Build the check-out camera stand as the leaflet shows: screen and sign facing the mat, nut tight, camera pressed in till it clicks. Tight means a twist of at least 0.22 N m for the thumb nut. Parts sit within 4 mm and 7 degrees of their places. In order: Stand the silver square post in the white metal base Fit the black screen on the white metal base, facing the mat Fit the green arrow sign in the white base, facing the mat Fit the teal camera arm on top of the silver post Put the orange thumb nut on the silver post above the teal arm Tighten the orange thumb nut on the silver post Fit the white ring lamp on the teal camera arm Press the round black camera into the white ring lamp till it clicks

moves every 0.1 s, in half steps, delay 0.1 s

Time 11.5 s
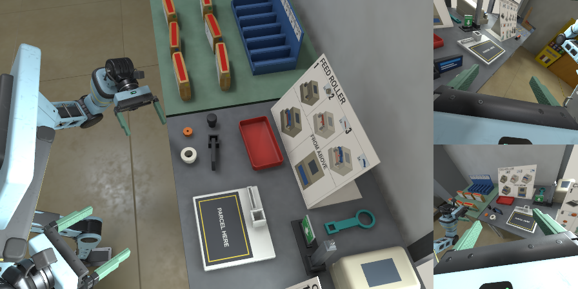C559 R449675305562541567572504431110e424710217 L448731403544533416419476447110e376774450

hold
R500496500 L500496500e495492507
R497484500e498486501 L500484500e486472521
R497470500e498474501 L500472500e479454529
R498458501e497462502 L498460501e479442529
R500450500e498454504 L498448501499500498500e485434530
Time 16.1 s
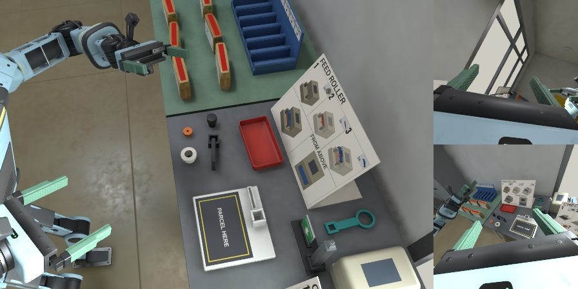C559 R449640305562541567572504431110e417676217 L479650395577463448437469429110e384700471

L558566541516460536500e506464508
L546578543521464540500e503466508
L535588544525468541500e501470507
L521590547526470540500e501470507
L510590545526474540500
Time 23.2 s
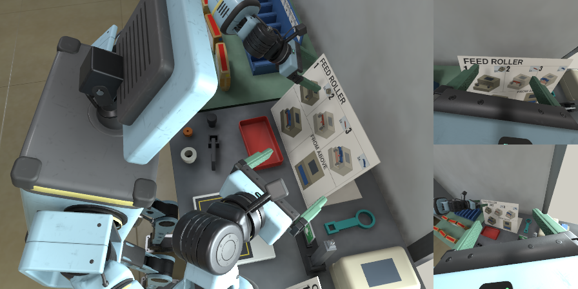C559 R537640318565541564569504427110e500676232 L576703433582557496496500400096e479652489

L500524429501524502470e533526490
L501526410501530502500e542532485
L499532399501534502500
L500534393500536500500
L499534392500538500500
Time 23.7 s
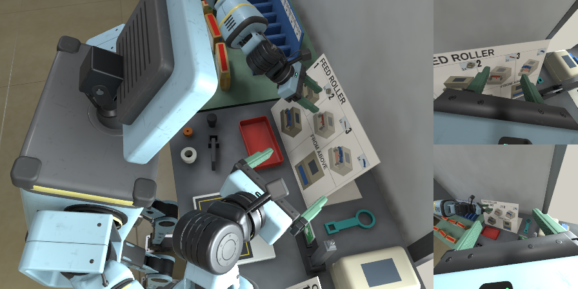C559 R537640318565541564569504427110e500676232 L576710411578559477471501404066e488657485

L497532393501538502500
L497532393501536502500
L497534393501536502500
L496534394501538502500
L496534394500538503500
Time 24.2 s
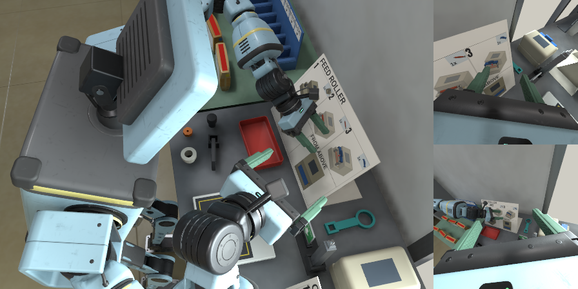C559 R537640318565541564569504427110e500676232 L576720378562560450437502423066e507658468

L496534394500536503500
L495534397501536502500
L494532395501538502500
L494532395501536502500
L495532397500536500500
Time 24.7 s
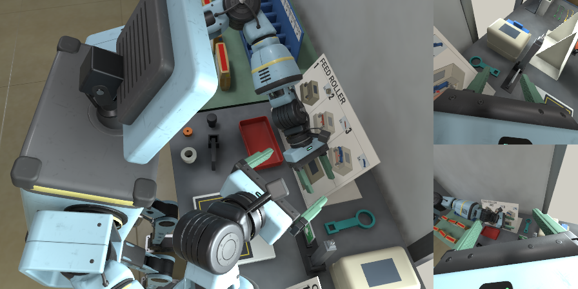C559 R537640318565541564569504427110e500676232 L575729352542562434415501447066e518655448

L495532400500536500500
L497530408501532502500
L497524421501528502500e508514397
L496518442501520502500e505522438
L497514464500512500500e503520465
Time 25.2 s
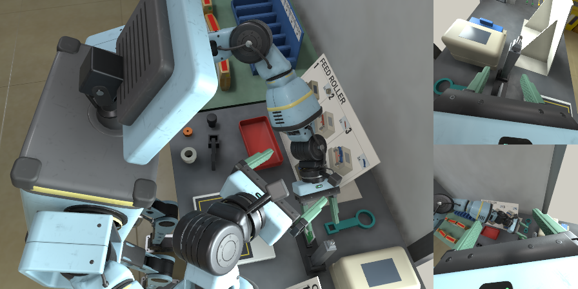C559 R537640318565541564569504427110e500676232 L574737326519563425403500476066e523654412

L499506483500506500500e502512483
hold
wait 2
L500500500
hold
hold
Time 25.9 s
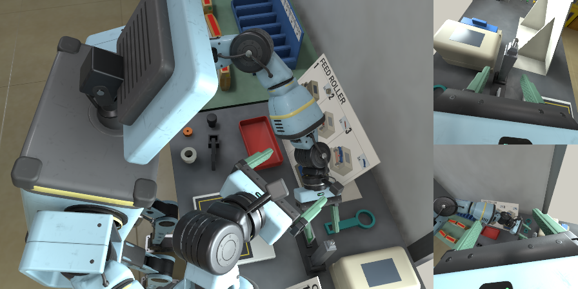C559 R537640318565541564569504427110e500676232 L573738323517563424402500478066e523655409

L502510480499504498500
L506522459500506497480e505538468
L509530447e505550461
L511528446499502498500e502552460
L508524458e500544467
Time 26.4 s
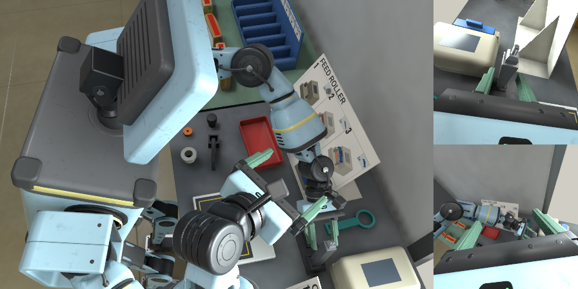C559 R537640318565541564569504427110e500676232 L575743315515563424402501481046e524662404

L506516472e499530476
L505508486
hold
L500498500
hold
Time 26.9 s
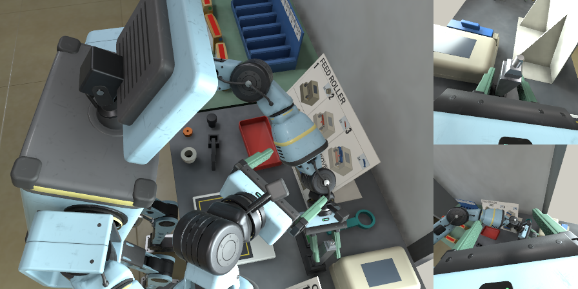C559 R537640318565541564569504427110e500676232 L576746309515562423402501482046e524669398

L500500500500500500460
L500500500500500500460
L500500500500500500462
L500500500
L500498500
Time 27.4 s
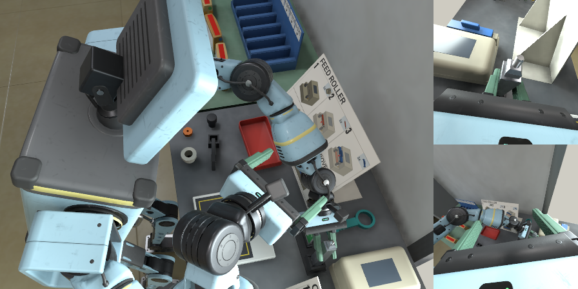C559 R537640318565541564569504427110e500676232 L576746309515562423402501482026e524669398

L500480500
L498456501e500468513
L496440501e500462520
L487440503
L459452512
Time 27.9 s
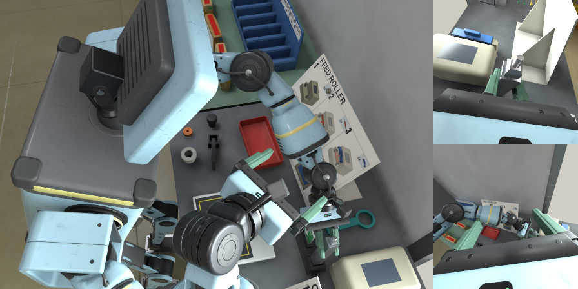C559 R537640318565541564569504427110e500676232 L575736309516562423402502481026e524663401

L426470520
L409478526
L405480534500500503500
L409480546
L416480558
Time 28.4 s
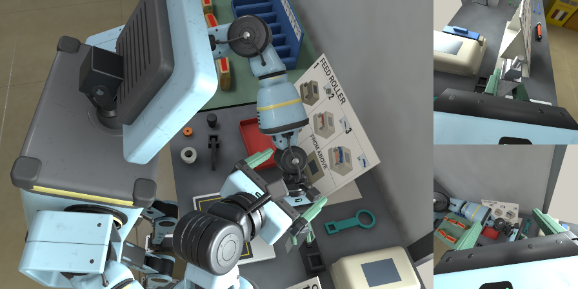C559 R537640318565541564569504428110e500676232 L554729316515562423402501481026e522650414

L430482573
L442482581501500502500
L451486580
L460494569
L476510544
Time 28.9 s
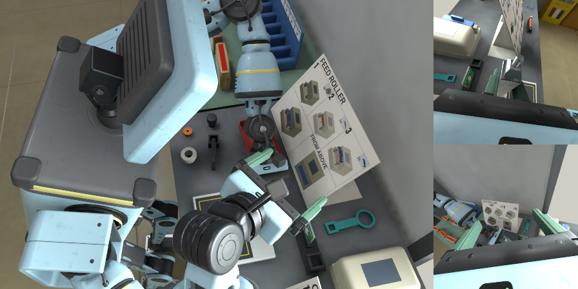C559 R537640318565541564569504428110e500676232 L536724338515563424402500481026e516643440

L490520520
L498518507
hold
hold
hold
hold
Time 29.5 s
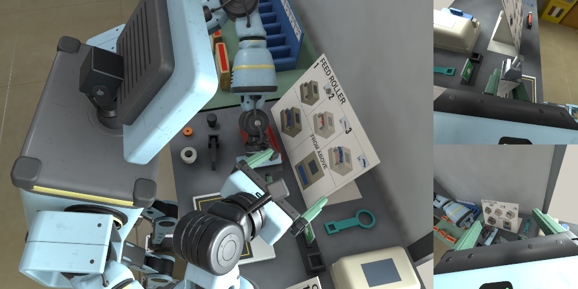C559 R537640318565541564569504427110e500676232 L534727341515563424402500481026e516645443

hold
L500502500
L501506502
L501510502
L501510502
L500510500e504514505
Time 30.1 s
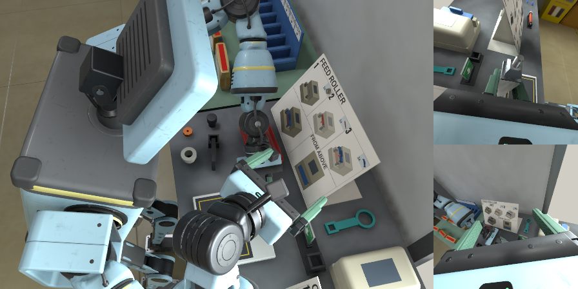C559 R537640318565541564569504427110e500676232 L535729341515563424402500481026e517647443

L503510500e505518506
L501510502e504514502
L503508500
L498516501
L500510500
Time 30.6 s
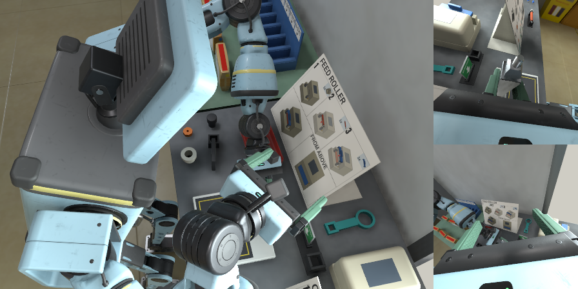C559 R537640318565541564569504427110e500676232 L535732341515563424402500481026e518650444

L500510500
L500512500
L500512500
L500510500
L500510500502500499500
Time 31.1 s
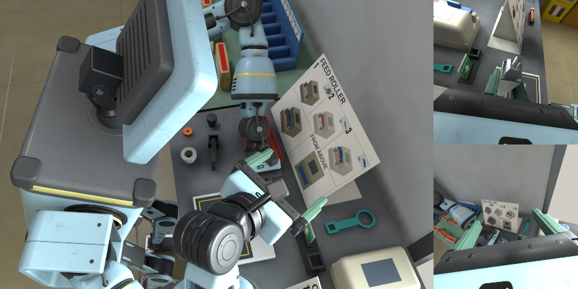C559 R537640318565541564569504427110e500676232 L535735341515563424402500481026e519654444

L500510500
L501510502
L501510502
L501510502
L501512502
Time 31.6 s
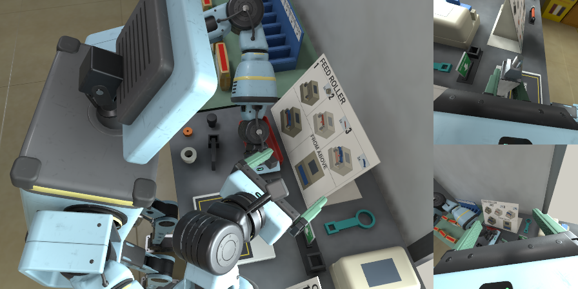C559 R537640318565541564569504427110e500676232 L535738341515563424402500481026e520657444

L501512502
L501510502
L500510500
L500512500
L501512502
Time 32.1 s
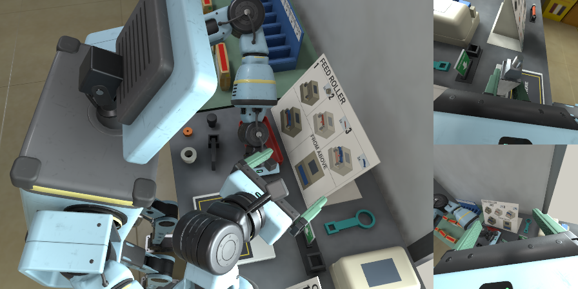C559 R537640318565541564569504427110e500676232 L535741341515563424402500481026e520660444

L501510502
L501512502
L501508502
hold
hold
L500500500500500500500
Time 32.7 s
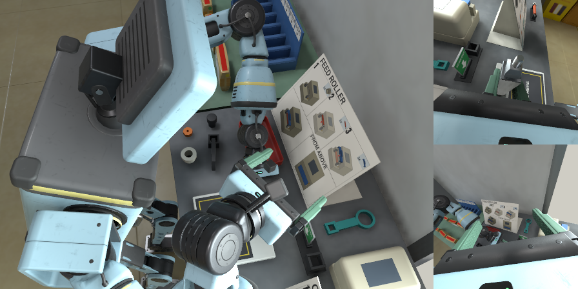C559 R537640318565541564569504427110e500676232 L535743341515563423402500481026e521662444

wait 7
L500500500500500500521
hold
hold
hold
hold
hold
